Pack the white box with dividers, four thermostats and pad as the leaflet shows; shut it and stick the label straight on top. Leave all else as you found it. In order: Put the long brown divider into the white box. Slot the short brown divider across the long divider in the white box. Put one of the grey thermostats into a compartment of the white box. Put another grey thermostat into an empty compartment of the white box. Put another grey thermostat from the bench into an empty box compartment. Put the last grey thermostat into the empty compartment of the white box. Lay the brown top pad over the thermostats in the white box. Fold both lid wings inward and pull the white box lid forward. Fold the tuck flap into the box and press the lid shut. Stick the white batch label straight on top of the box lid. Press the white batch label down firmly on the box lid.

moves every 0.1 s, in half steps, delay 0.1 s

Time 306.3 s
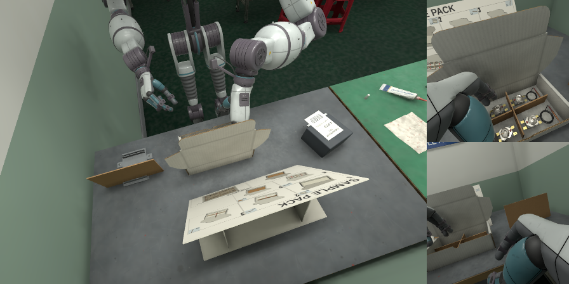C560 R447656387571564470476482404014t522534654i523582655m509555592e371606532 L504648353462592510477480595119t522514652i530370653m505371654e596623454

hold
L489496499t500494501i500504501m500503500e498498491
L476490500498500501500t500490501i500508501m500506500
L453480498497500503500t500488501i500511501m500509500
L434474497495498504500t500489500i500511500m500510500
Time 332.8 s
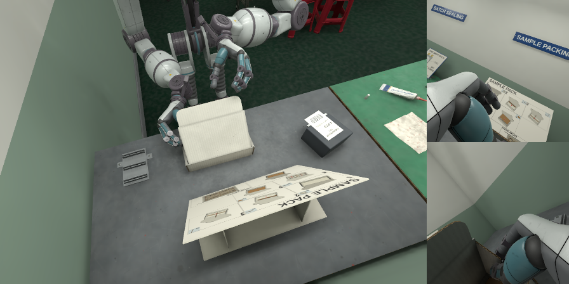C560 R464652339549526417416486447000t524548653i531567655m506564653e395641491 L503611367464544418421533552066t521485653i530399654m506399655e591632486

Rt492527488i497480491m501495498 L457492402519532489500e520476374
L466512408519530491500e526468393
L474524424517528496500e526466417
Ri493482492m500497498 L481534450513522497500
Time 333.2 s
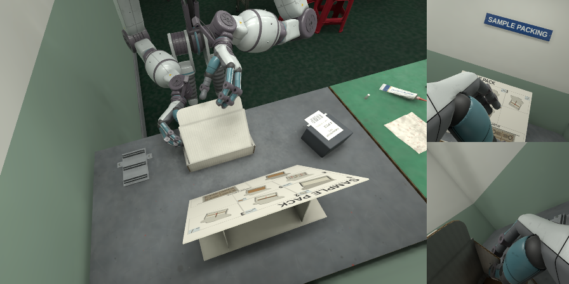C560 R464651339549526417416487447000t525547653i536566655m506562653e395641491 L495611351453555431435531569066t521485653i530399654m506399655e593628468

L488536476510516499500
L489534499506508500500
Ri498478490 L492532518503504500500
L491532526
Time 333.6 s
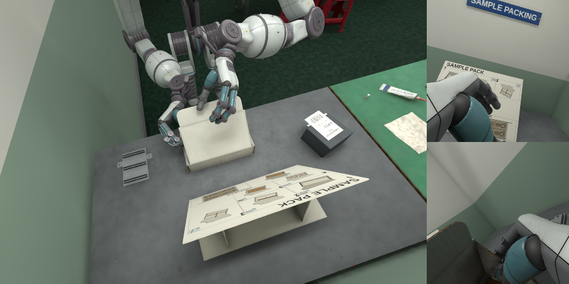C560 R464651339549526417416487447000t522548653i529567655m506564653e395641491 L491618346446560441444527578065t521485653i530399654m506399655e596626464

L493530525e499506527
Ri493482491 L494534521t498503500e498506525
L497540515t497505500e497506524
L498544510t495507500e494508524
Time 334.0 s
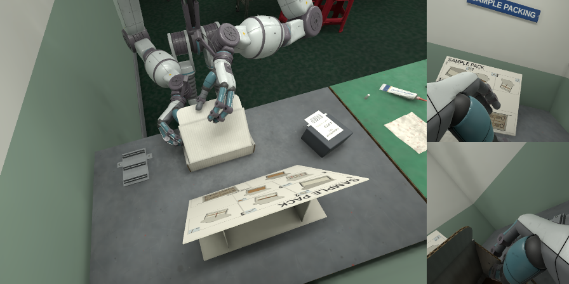C560 R464652339549526417416487447000t521546653i533565654m506563652e395641491 L490623351446560441444527579061t525480653i530399654m506399655e596627469

Rt497529488i498480492 L497544505t493508500e494508521
Rt500530488i500480491 L498542501t491509500e493506517
L499540498t490510499e495506512
L500532494t490511499
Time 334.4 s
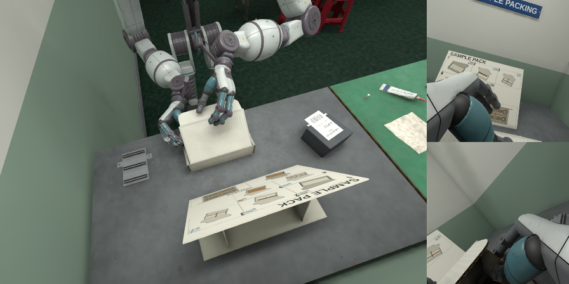C560 R464652339549526416416487447000t519545653i535565655m506562652e395641491 L489629352446560442444526579061t526480653i530399654m506399655e596627471

Ri490484492m500499500 L500526494t489510499
hold
Rt501532487i491482491m500499500 L500510497t492503500
Rt503531487i496479490 Lt494500500
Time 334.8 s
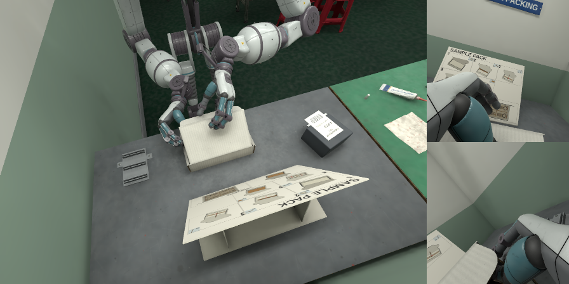C560 R464652339549526417416487447000t517546653i532566655m506563653e396641491 L489633352445560442444526579072t520491653i530399654m506399655e595628473

Lt495498500
Lt496497500
R497502500501498502500 Lt496496500
Rt504523491i504483493 Lt497495500
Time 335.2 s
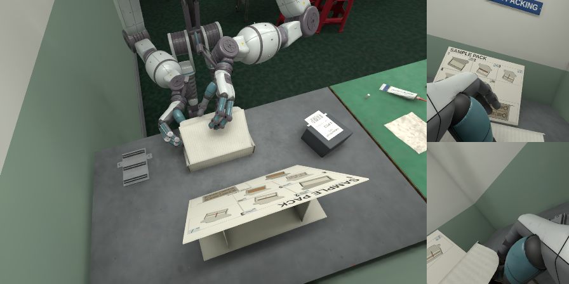C560 R464651339549526417416486447000t516546653i525566654m506563653e395641491 L489634352446560442444526579072t519491653i530399654m506399655e595628473

Rt501508498i502495499m500499500 Lt497494500
Rt499500500i499500500m500501500 Lt498493500
Rt498500500i497501500 Lt498493499
R498500501t499500500m500501500 Lt499493499
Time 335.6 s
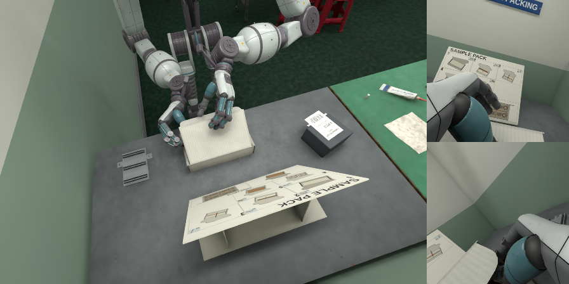C560 R464652339549526417417486447001t517544654i526566654m506564653e395641491 L489634352446560442445526579070t519489653i530399654m506399655e595628473

Rt499500499i499501499m500502500 Lt499493499
Rt499498499i499503499m500503500 Lt499493500
Rt501495499i500508500m500509501 Lt499493500
Rt503494499i502508501m500510501
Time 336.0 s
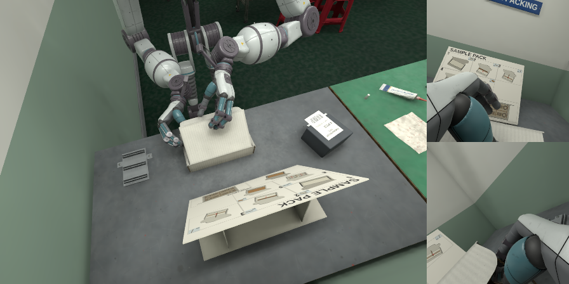C560 R464652339549526417417486446005t517542653i525568653m506566653e395641491 L489634352446561442445526579067t520486653i530399654m506399655e595628473

Rt504496500m500508501 Lt500494500
Rt503500500i503503500
Ri503501500 Lt499497500
hold
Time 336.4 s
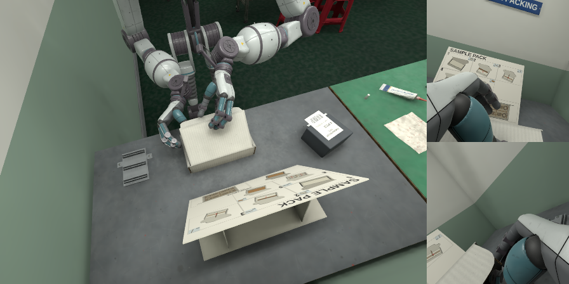C560 R464652339549527417417486446017t520538653i528576654m506576654e394641491 L489634352446560442445526579064t521483653i530399654m506399655e595628473

R498500507t501501500 Lt499498500
R495500515
R489498530 Lt499498500
R484496543 Lt499499500
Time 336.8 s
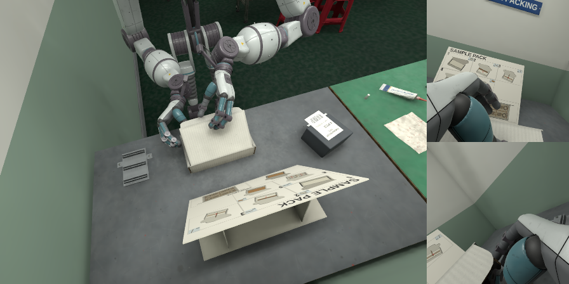C560 R463651341549527417417486446016t521539653i529576654m506576654e393640494 L489634352446561442445526579064t521484653i530399654m506399655e595628473

R476496555e470472547
R466494556e458466549
R460488540503500500500e459470535 Lt499499500
R458482513506500500500e460478518 Lt499499500
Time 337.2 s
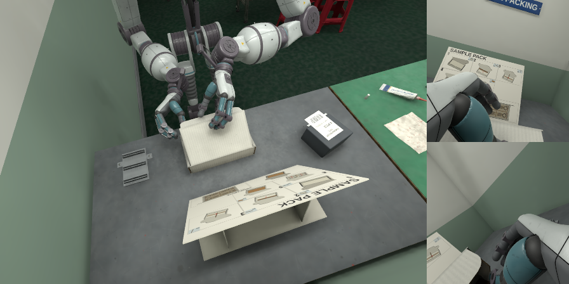C560 R458650352549527417417486446016t521539653i529576654m506576654e386634503 L489634352446560442445526579065t521484653i530399654m506399655e595628473

R463474476513498500500e463494479 Lt499500499
R473460444517498498500e460508439
R490452421526496496500e455520393
R505444408530492495500e455524359
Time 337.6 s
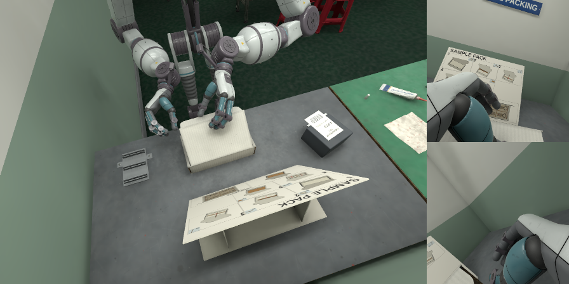C560 R451644346550534421417492444016t521539653i529576654m506576654e378634493 L489634352446561442445526579066t522485653i530399654m506399655e595628473

R522446409533488495500e458520341
R534448417533484492500e466512339 Lt499499501
R545454432532480491500e474502348
R551468446532476488500e479494362 Lt499498501
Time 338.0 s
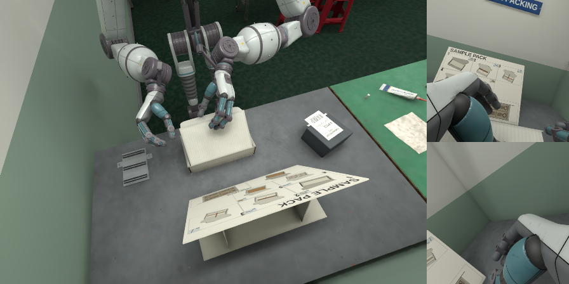C560 R455635331557545432422507438016t521539653i529576654m506576654e373637469 L489634352446561442445527579067t521486653i530399654m506399655e595628473

R557478459529474488500e483488380
R561488466526472488500e486484393 L500502497
R561504473525470489500e487480405 Lt499498500
R563518478526468491500
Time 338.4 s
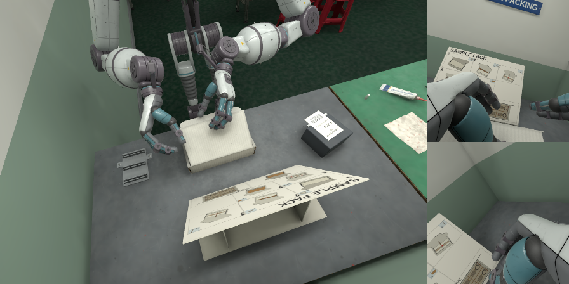C560 R469630322573552456436528428016t521539653i529576654m506576654e369635440 L489634352446561442445527579067t521486654i530399654m506399655e595628473

R560528480525468492500
R555538478523468493500
R551552477523466496500 Lt499497499
R547560472523466496500
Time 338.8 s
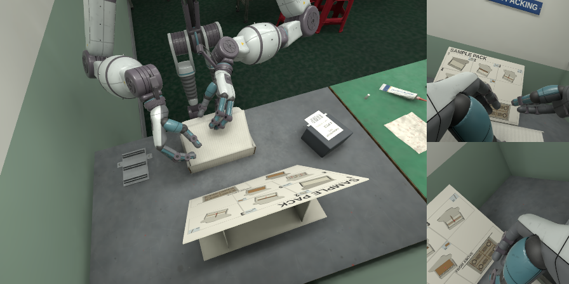C560 R481636319583553481455543422016t521539653i529576654m506576654e369631425 L489634352446561442445526579066t521486654i530399654m506399655e595628473

R542572469523466496500
R538580464521468497500
R528580465519472497500
R522574473517476498500
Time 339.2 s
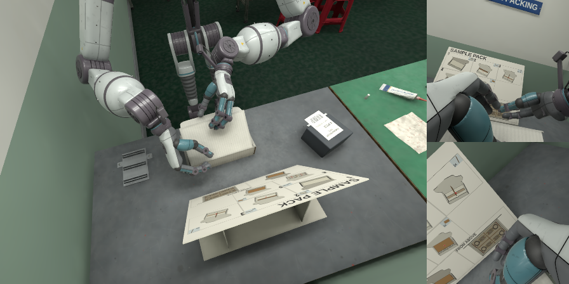C560 R489648315585553506472554421016t521539653i529576654m506576654e371628414 L489634352446561442445526579066t521486653i530399654m506399655e595628473

R514562488513482500500
R510546502507488499500
R505530515504496499500e497500503
R501516520 Lt498496500
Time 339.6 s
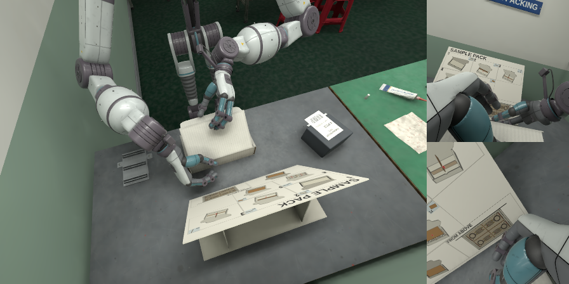C560 R493660313583550523485562423016t521539653i529576654m506576654e374626408 L489634352446561442445526579066t522486653i530399654m506399655e595628473

R499508517
R502504511
hold
R502504506t497498501
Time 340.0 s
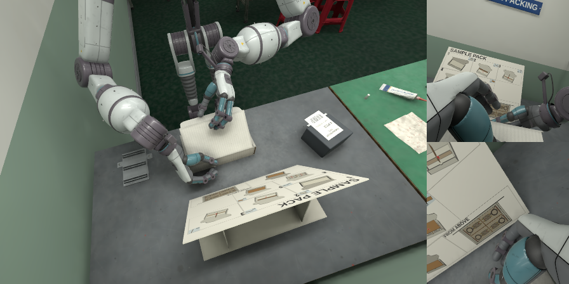C560 R492661315584550523484562423013t524542653i529576654m506576654e373626409 L489634352446561442445526579066t521485653i530399654m506399655e595628473

Rt496497501 Lt499496501
Rt495496501
R503504503
Rt494495501
